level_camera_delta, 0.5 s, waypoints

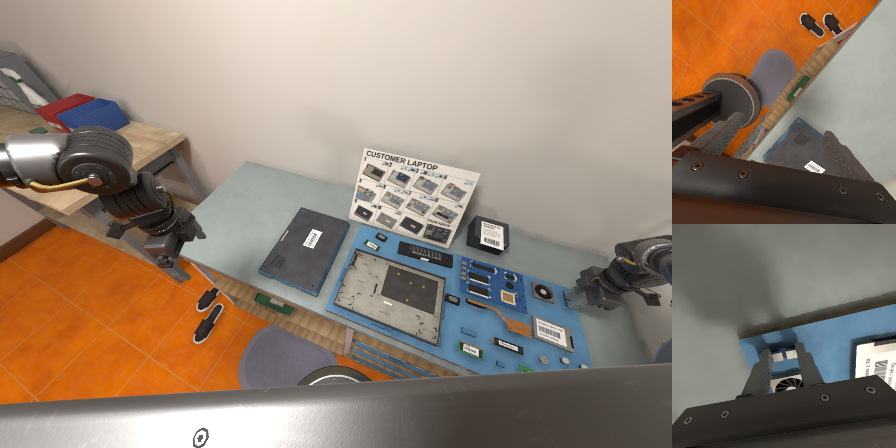R 757 721 261, 0 100 0, -38 0 -92, 33. L -369 492 296, 0 100 0, -5 0 100, 110. Base. Camera 1583, -1 78 62, 100 1 0

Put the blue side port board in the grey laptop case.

R500488500501500500490 L500500500 B500500500
